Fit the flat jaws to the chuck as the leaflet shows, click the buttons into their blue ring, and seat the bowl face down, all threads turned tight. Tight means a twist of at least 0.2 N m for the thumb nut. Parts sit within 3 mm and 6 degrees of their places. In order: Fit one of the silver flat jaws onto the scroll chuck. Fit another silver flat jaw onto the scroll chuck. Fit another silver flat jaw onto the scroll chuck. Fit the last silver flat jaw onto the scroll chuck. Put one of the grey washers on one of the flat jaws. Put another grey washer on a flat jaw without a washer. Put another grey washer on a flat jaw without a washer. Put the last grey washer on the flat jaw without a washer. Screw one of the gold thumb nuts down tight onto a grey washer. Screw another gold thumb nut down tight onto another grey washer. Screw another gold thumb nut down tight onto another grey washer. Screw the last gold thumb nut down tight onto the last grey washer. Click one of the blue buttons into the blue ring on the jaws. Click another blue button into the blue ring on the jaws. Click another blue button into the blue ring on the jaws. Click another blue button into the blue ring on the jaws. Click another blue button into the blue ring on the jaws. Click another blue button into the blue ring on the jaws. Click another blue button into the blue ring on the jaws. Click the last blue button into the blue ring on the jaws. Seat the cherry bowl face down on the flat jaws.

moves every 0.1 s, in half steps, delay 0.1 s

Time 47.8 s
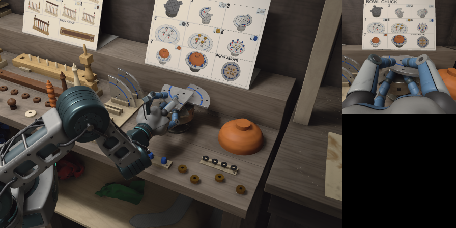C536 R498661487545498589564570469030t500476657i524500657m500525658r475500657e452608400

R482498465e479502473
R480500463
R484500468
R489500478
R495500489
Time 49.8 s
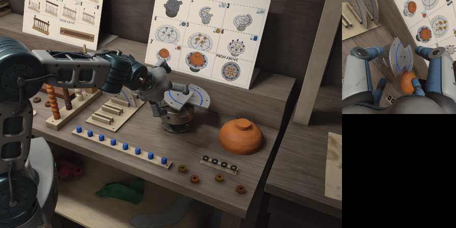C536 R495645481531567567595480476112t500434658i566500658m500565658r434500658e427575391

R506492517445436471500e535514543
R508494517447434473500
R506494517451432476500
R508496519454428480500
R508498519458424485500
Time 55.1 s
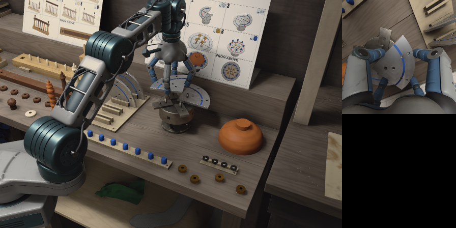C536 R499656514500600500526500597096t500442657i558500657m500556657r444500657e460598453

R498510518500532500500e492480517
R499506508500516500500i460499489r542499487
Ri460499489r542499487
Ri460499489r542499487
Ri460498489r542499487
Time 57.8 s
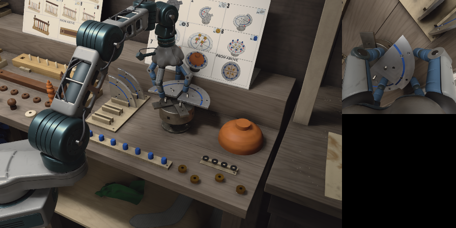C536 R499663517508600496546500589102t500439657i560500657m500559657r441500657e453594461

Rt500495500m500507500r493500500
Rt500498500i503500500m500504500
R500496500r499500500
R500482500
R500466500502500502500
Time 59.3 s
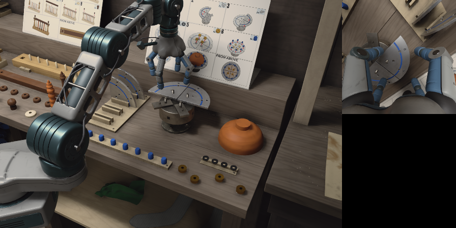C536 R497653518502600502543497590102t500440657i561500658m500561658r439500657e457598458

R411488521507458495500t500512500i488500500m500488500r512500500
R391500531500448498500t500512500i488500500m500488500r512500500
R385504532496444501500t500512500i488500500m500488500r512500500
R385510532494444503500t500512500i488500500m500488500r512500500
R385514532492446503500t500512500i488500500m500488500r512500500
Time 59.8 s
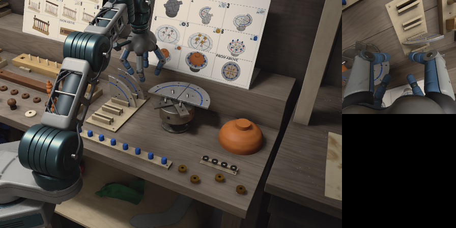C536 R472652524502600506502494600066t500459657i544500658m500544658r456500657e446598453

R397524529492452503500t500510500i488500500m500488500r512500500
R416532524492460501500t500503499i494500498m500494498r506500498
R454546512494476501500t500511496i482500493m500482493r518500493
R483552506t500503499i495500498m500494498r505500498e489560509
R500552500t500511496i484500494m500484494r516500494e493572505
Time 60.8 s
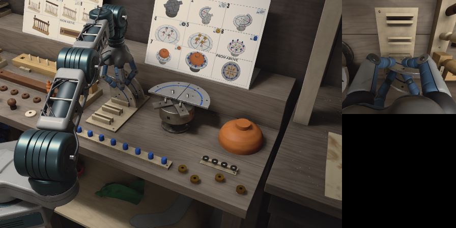C536 R452668529500600500469500595032t500474656i524500655m500524655r475500655e437611459

Rt500498501
Rt500504501i497500501m500497501r504500501
Rt500505500i495500500r505500500
Rt500506500i495500500m500495500r506500500
Rt500506500i495500500m500494500r506500500
Rt500505500i495500500m500494500r506500500
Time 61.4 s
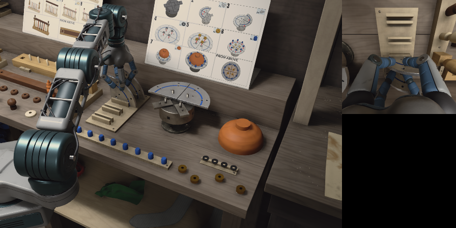C536 R452668529500600500469500595031t500476658i525500657m500525658r476500658e437611459

Rt500506500i495500500m500495500r506500500
Rt500506500i495500500m500494500r506500500
Rt500506500i495500500m500494500r506500500
Rt500501500i495500500m500494500r501500500
Rt500500499i494500500m500499499r500500499
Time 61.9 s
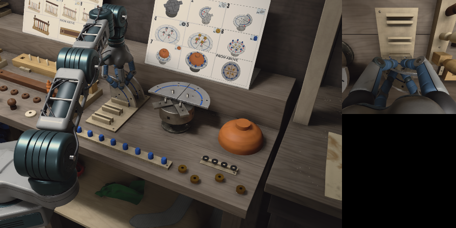C536 R452668529500600500469500595016t500483659i518500658m500518658r483500659e437611459

Rt500508496i492500496m500491495r511500495
Rt500518491i479500487m500477486r526500486
Rt500525485i468500476m500465476r537500475
Rt500525484i466500474m500463473r538500472
R500488500i468500476
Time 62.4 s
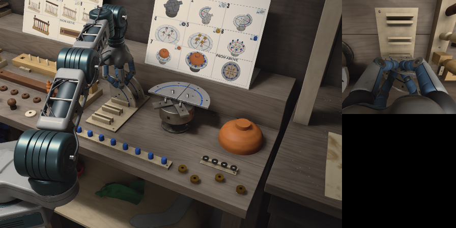C536 R452668529500600500469500595010t500486657i514500656m500515657r485500658e437611459

R500468500r537500473
R502440500
R504412499
R510398497500502500500
R517402494500504500500
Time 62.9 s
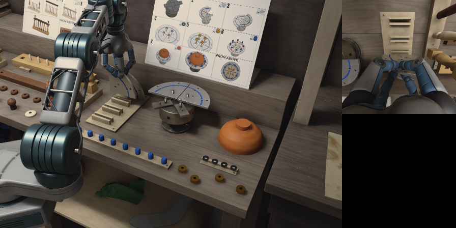C536 R452654529500600500469500595010t500487657i513500656m500515657r485500658e438601459

R523412491500508500500e492412501
R537424477506528497500e489428476
R551438462515554494500e492450451
R561458449521568495500e509482431
R556476453525568495500e514510419
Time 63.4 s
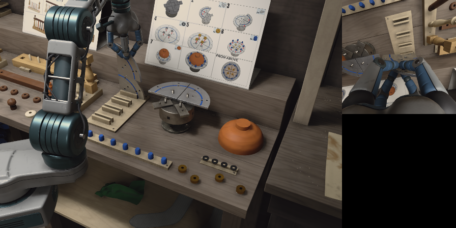C536 R462634523503600507496493600010t500487657i513500656m500515657r485500658e437582454

R550490458529568498500
R543492459532570500500i469500477m499464473e502512402
R542496459536570503500m499464473e493492398
R541496461541570507500t500523485m499464473
R541498461545570512500m499464473
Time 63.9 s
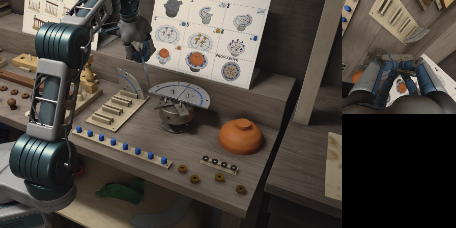C536 R476632513515595529554468578009t500487657i513500656m500515657r486500657e439583431

R540500459547568514500m498464473
R537502460548566518500m498464473
R535506462552564521500m498464474r536500473
R535508462555560525500m498464473
R535510464557556527500m498464473
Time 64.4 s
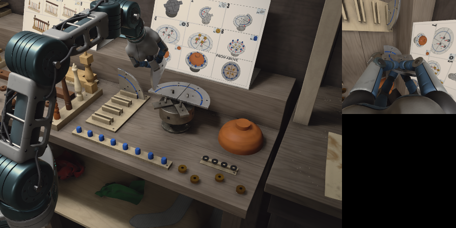C536 R486633504527580554590459515009t500487657i513500656m500515657r486500657e432579409

R533510464559554530500m498464473
R531512466560550532500m498464473
R529516465562546536500m498464473
R526520469564540538500m498464473e489514476
R524524471566536539500t499523486m498464473
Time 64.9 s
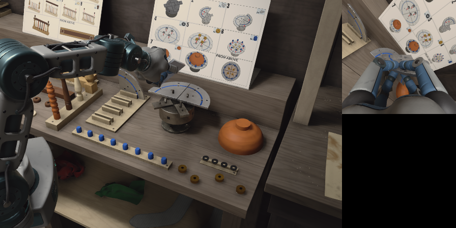C536 R495636496537555575591496458010t500486657i513500656m500515657r486500657e426578396

R520528472568532539500t499523486m498464473
R517532476569526541500t499523486m498464473
R512538481571520541500t499523486m498464473r537500472
R502548484568514533500t499523486m498464473
R496566483558508519500t499523486i469500478m498464473e570592519
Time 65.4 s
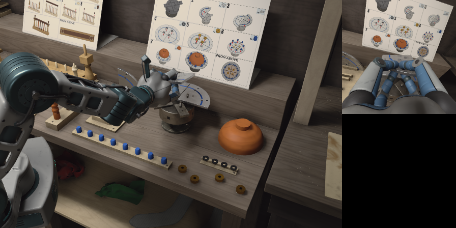C536 R499643490543520588569556454010t500486657i513500656m500515657r486500657e430585394

R496572483543504510500t499523486m498464473e564604516
R496560485524502503500t499523486m498464473e547582510
R495538491t499523486m497464473
R496518498t499523486m497464473
R500506500500498498500t499523486m497464473
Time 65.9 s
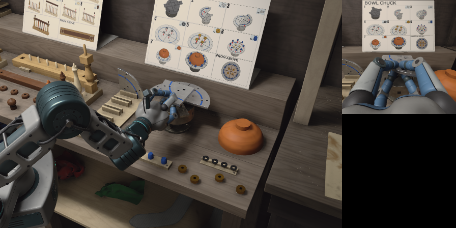C536 R498657487546501589562571467010t500486657i513500656m500515657r486500657e443604398

Rt499523486m497464473
Rt499523486m497464473
Rt499523486m497464473
R498502502502500498500t499523486m497464473
R498506504t499523486m497464473
R499508504500500498500t499523486m497464473
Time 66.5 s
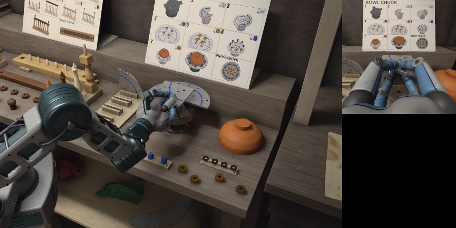C536 R498657487545500589563570468010t500486657i513500656m500515657r486500657e444605398

R499506504t499523486m497464473
R500508502500500498500t499523486m497464473
R500508502t499523486m497464473
R500508500t499523486m497464473
R500508500t499523486m497464473
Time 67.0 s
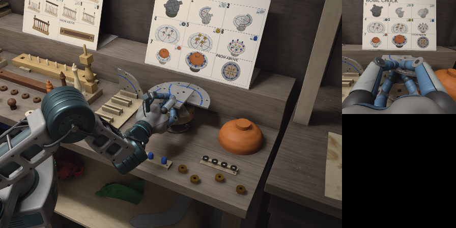C536 R498660488545499589564570468010t500486657i513500656m500515657r486500657e445608399

Rt499523486m497464473
Rt499523486m497464473
Rt499523486m497464473
Rt499523486i470500478m497464473
Rt499523486m497464472
Rt499513493i482500489m498478487r522500486
Rt500501499i498500499m500498499r502500499
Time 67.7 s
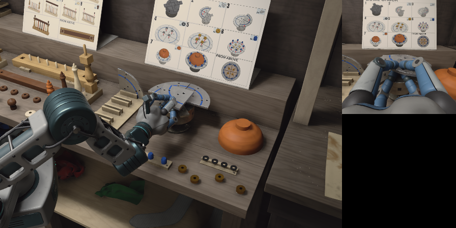C536 R498661488545499589564570468010t500486657i514500656m500515657r486500657e446609399

Rt500498500i502500500m500502500r498500500
Rt500497500i503500500m500504500r496500500
Rt500493500i508500500m500508500r491500500
Rt500492500i509500500m500508500r491500499
Rt500493500i507500501m500508500
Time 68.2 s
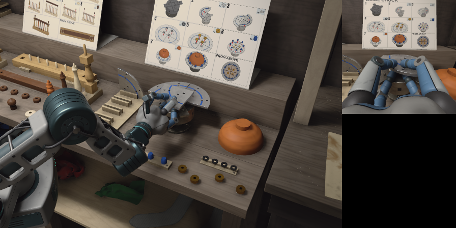C536 R498661488545499589564570468022t500480657i520500657m500521657r479500658e446609399

Rt500497500i503500501m500502500r497500500
R497502496
R492502487t500501500m500498500r498500501
R485500474i499500500
R482500465r500500501
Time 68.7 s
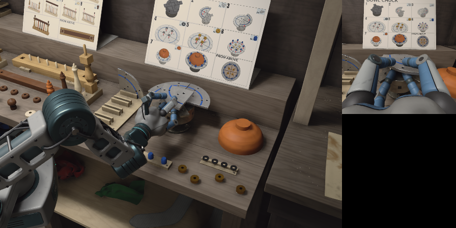C536 R497661486545499589564570468030t500476657i525500658m500524657r475500657e445609398

R480500463r501500500
R486500470
R490498481
R495500491
hold
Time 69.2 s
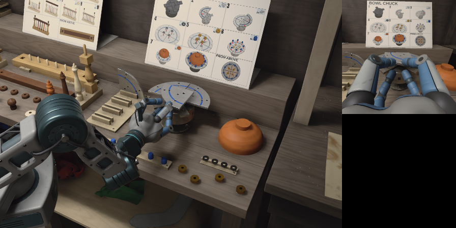C536 R493661478545499589564570468029t500476657i524500658m500524657r476500657e443609393

hold
hold
R498480498492500503500t500489500i511500500m500511500r489500500
R497460496483500508500t500477500i523500500m500523500r477500500e455418488
R496448499466498512500t500472501i533500500m500533500r467500500
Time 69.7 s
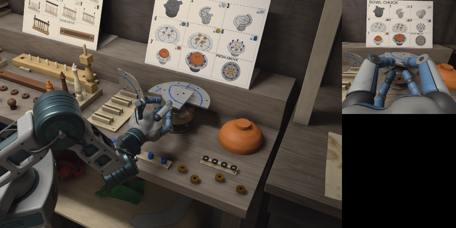C536 R493658478545503589564569466039t500470657i528500658m500529657r471500658e442606393

R499450506450496514500t500468500i533500500m500533500r467500500
R509450511433494516500
R514454516421494516500
R519456523413490515500
R519462529411484515500
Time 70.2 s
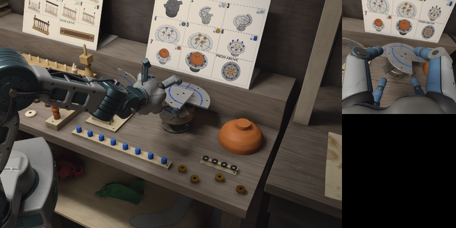C536 R494648480537553577559550437111t500434658i564500658m500565658r435500658e424580389

R520470533413476517500
R519478539417470520500
R520488545421462520500
R520498549427458521500
R520510549439458518500
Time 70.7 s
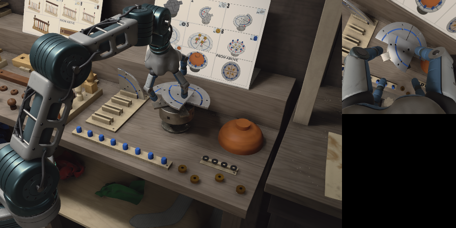C536 R498642488512596526573510432113t500434658i565500658m500566658r434500658e443582410

R520524545456460515500
R518540537475466509500
R515550528490476503500
R510552513496486499500
R505548507
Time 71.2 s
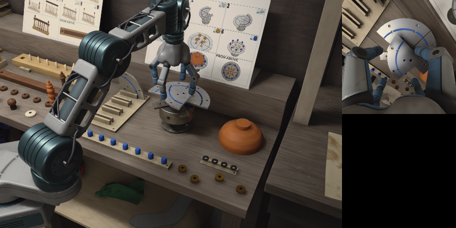C536 R502651496500600500589500454113t500434658i565500658m500566658r434500658e460592438

R501542504
R500534502
R500520500
hold
hold
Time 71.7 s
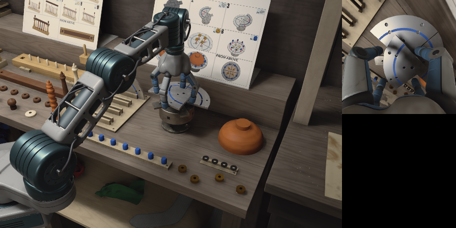C536 R502659497500600499589500455113t500434658i565500658m500566658r434500658e463603439

hold
Rt500505500i496500500m500495500r504500500
hold
Rt500505500r504500500
Rt500505500i496500500m500495500r505500500
Rt500505500i496500500m500495500r505500500
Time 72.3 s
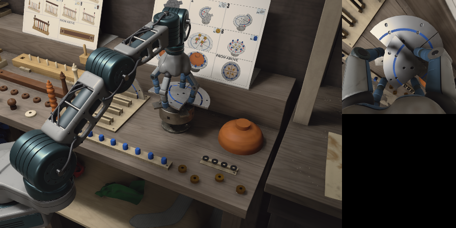C536 R502659497500600500589500455103t500439658i562500658m500561658r438500658e463603439

Rt500501500i496500500m500495500r505500500
Rt500499500i501500500m500500499r505500500
Rt500506499i492500499m500491499r508500499
Rt500518497i475500496m500475496r524500496
Rt500528494i459500490m500460490r538500490
R500498498t500528494i456500488m500457488r541500488
R500488498500492500500
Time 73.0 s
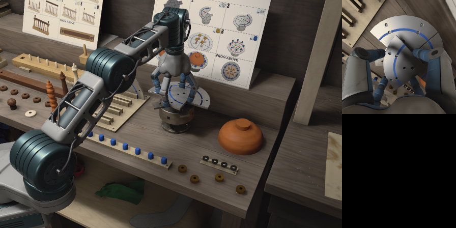C536 R502659497500600500589500455095t500443657i559500657m500558657r444500657e463603439

R502478496500482500500r539500489
R505478493500462500500
R506486487500444500500
R511492479500428500500
R511496473500420500500
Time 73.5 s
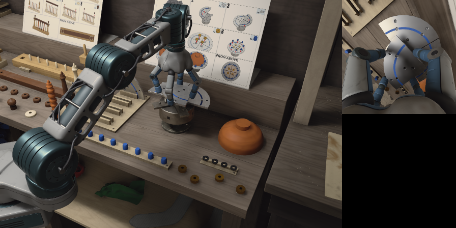C536 R503655495500600500598500479095t500444656i559500657m500558657r444500657e463600438

R514498470500416500500
R516498468500416502500
R516500466500416502500m501457488e526496489
R516502470500416500500m501457488
R516504470500424500500m501457488
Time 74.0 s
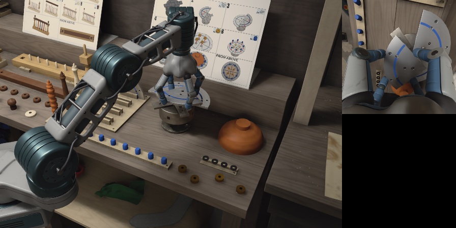C536 R507655488500600500585500552095t500444656i559500657m500557657r444500657e468599434

R511504473498436502500i456501488m502457488r539501489
R509508479498452502500i456501488m502457488r539501489
R508510487500468500500i456501488m502457488r539501489
R503506492500484500500i456501488m502457487r539501489
Ri456501488m502457487r539501489
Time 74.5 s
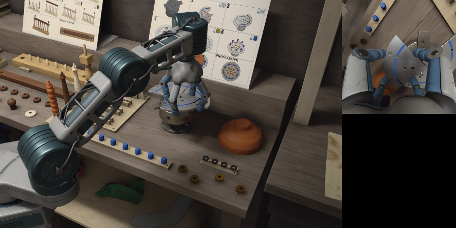C536 R510657482500600500547500588095t500444656i559500657m500557657r444500657e472601432

Ri456501488m502457488r539501489
Ri456501488m502457488r539501489
Ri456501488m502457487r539501489
R502500498i456501488m502457487r539501489
R502504498502498500500i456501488m503457487r539501489
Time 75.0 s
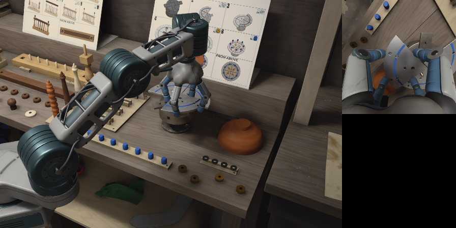C536 R510657481500600500545500589095t500444656i559500657m500557657r444500657e472601432

R502508496i456501488m503457487r539501489
R501510496i456501488m503457487r539501489
R500510500i456501488m503457487r539501489
R500508500i456501488m503457487r539501489
R500508500502500498500i456502488m503457487r539502489
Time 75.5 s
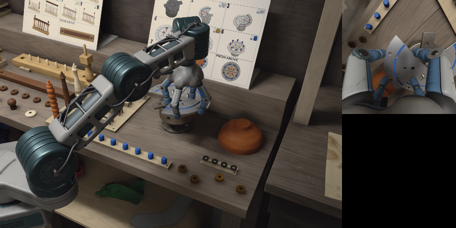C536 R511660481500600501544499590095t500444656i559500657m500557657r444500657e473603431

R500508498506500497500i456502488m503457487r539502489
R498508498509500495500i456502488m503457487r539502489
R498510498511500495500i456502488m503457487r539502489
R498508498509500495500i456502488m504457487r539502489e491524479
Ri456502488m504457487r539502489e492512487
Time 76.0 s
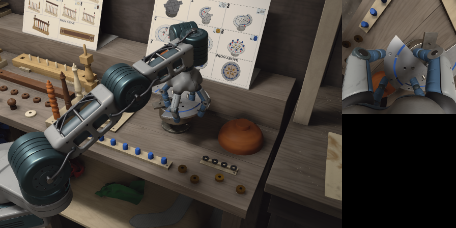C536 R511662481503600507544492589095t500444656i559500657m500557657r444500657e473609428

R500498500502500500500i456502488m504457487r539502489
Ri456502487m504457487r539502489
Ri456502487m504457487r539502489
R500500500t500520497i466501493m503466493r530501494
R500500500t500507499i488501499m501488499r510501499
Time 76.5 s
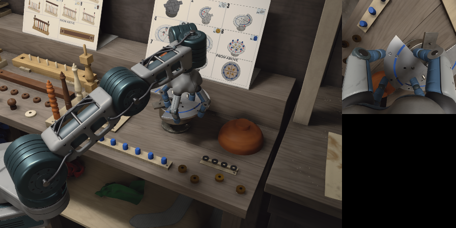C536 R511662481504600509544491589095t500444656i559500657m500557657r444500657e472610426

Rt500499500i501500500m500501500r499500500
Rt500497500i503500500m500503500r497500500
Rt500495500i505500500m500505500r496500500
Rt500491501i508500500m500508500r490500500
Rt500493501i505500500m500506500r492500500
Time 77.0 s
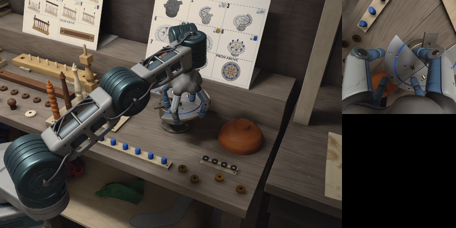C536 R511662481504600509544491589103t500439656i563500657m500562657r440500657e472610426

Ri502500500m500503500r495500500
R500498500i499500500
R500482500498500500500
R500466500496500501500
R500458502489500505500
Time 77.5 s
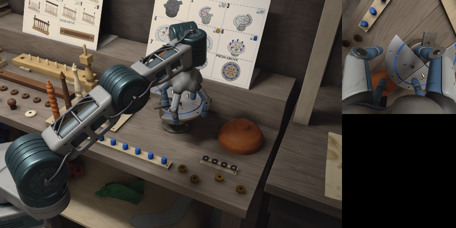C536 R511660481504600508544491589113t500434657i567500658m500566657r434500657e472609426

R500462502485500506500
R500476502489500505500
hold
R501498496498500500500
hold
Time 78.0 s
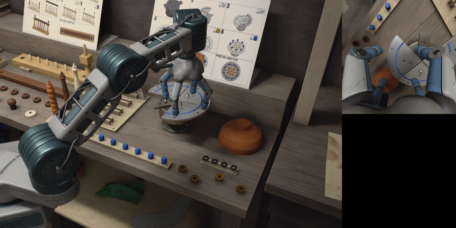C536 R511654481500600500544500590113t500434657i566500658m500566657r434500657e471598431

hold
R491488509505496495500t500512500i488500500m500488500r512500500
R479480522509492491500
R460482545509484493500t500512500i488500500m500488500r512500500
R443490565506476497500t500512500i488500500m500488500r512500500
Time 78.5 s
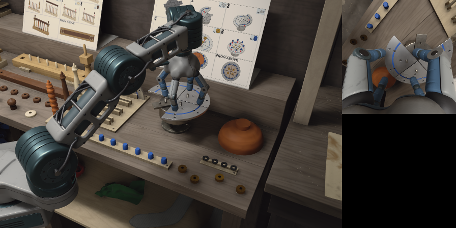C536 R508651484504600504540495591094t500444658i557500658m500557658r443500657e469598430

R431496584502470498500t500512500i488500500m500488500r512500500
R426498587502470498500t500512500i488500500m500488500r512500500
R424502589500470500500t500512500i488500500m500488500r512500500
R424504589498468502500t500512500i487500500m500488500r512500500
R424504591498468502500t500511500i487500500m500488500r512500500
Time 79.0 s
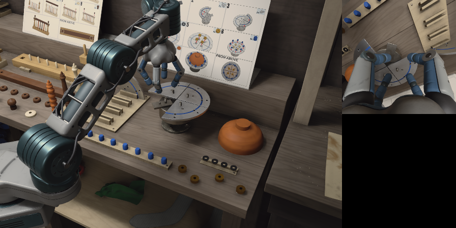C536 R489651505504600507515493599059t500462658i540500658m500540658r460500658e463599442

R424506591498468502500t500507498i490500497m500490497r510500497
R426508589496470501500t500503500i496500500m500496500r504500500
R426510591494470501500t500507497i489500496m500489496r510500496
R424512591494468501500t500514494i479500491m500479491r521500491
R426514587496470499500t500502499i497500499m500497499r503500499
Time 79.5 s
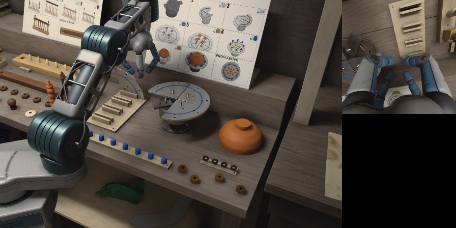C536 R469653529500600503486497599033t500474656i526500656m500526655r474500655e456598462

R436520575496474499500t500494503i508500504m500507504r493500504
R450530560498480500500i513500506
R471542535500488500500
R491552511m500503501r497500501
R502550498
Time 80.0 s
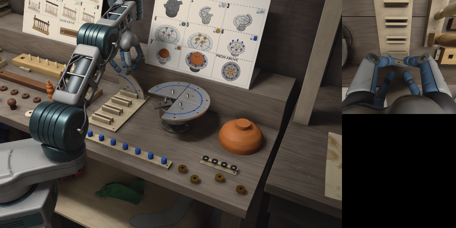C536 R456661544500600500469500595038t500471657i529500657m500528658r471500657e448603479

R502542498
R498524500
R500508500
hold
hold
